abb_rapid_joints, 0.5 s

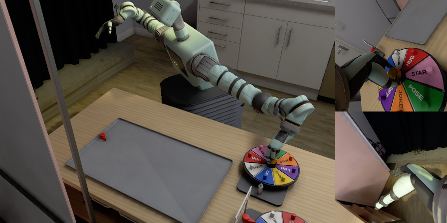R joints 5 91 56 140 -127 90 -67, 470 -286 211, 61 68 -42, 58 -74 -34, 81, tips 13 -10 103, 18 89 104, 3 90 105. L joints -25 64 96 65 117 -121 3, 160 778 77, -1 -1 -100, -94 -35 1, 21, tips 13 -16 104, 12 -62 106, 6 -36 58. Torso joints 90. Base. Camera 824 1358 881, -33 -74 -59, -91 42 -2
T_ROB_R: MoveAbsJ [4.8,90.7,55.7,140.1,-127.3,90.0,-66.9], vmax, fine, tool0;
T_ROB_R: g_MoveTo 80.6;
T_ROB_R: Set_thumb [12.6,-10.3,103.3];
T_ROB_R: Set_index [17.8,89.0,104.3];
T_ROB_R: Set_middle [3.4,89.6,105.3];
T_ROB_L: MoveAbsJ [-24.8,64.1,96.3,64.9,117.5,-121.4,2.8], vmax, fine, tool0;
T_ROB_L: g_MoveTo 21.1;
T_ROB_L: Set_thumb [13.1,-15.7,104.4];
T_ROB_L: Set_index [12.2,-62.3,105.6];
T_ROB_L: Set_middle [5.6,-36.5,57.7];
Set_torso [90.2];
Set_base [0.0,0.0,0.0];

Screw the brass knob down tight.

T_ROB_R: MoveAbsJ [5.0,90.8,56.2,140.0,-127.0,90.3,-67.0], vmax, fine, tool0;
T_ROB_L: MoveAbsJ [-34.5,58.9,86.7,90.5,88.6,-112.8,72.5], vmax, fine, tool0;
T_ROB_L: g_MoveTo 24.6;
T_ROB_L: Set_thumb [13.3,-13.1,104.5];
T_ROB_L: Set_index [12.2,-64.8,105.6];
T_ROB_L: Set_middle [5.6,-36.4,61.7];
Set_torso [88.6];
Set_base [0.0,0.1,0.0];
